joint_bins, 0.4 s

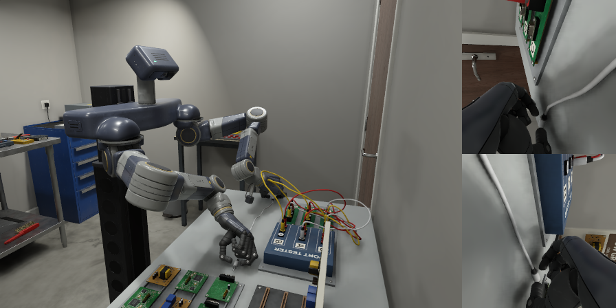R joints 36 90 -115 117 34 -101 68, 452 -247 7, 4 -70 -71, 100 7 -1, 10, tips 17 29 106, 18 65 107, 7 44 75, -10 40 66, -22 39 60. L joints 26 97 -118 108 52 -103 83, 448 246 8, -15 68 -72, -98 -21 0, 10, tips 17 -30 106, 17 -65 108, 6 -44 75, -10 -40 66, -21 -39 60. Torso joints 496. Base. Camera 685 -917 508, -33 91 -26, 94 34 0

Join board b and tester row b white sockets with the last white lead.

128 126 125 126 125 129 129 28 128 128 128 127 128 129 128 128 128 128 128 128 128 128 128 127 125 126 126 126 129 129 27 128 128 128 128 128 128 128 128 128 128 128 128 128 128 128 128 128 128 128
